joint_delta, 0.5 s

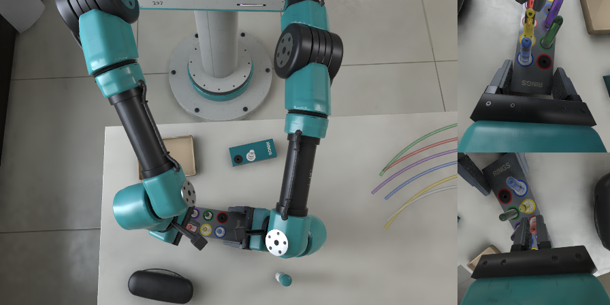R joints -13 67 56 3 47 -59, 824 -20 61, 16 41 -90, 93 -36 1, 12. L joints -1 77 32 33 78 76, 819 86 23, -9 -79 -61, -99 12 -1, 70. Camera 853 83 913, -24 -2 -97, -3 100 -1

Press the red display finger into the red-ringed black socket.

R498495498499507503488 L501505501500494495485
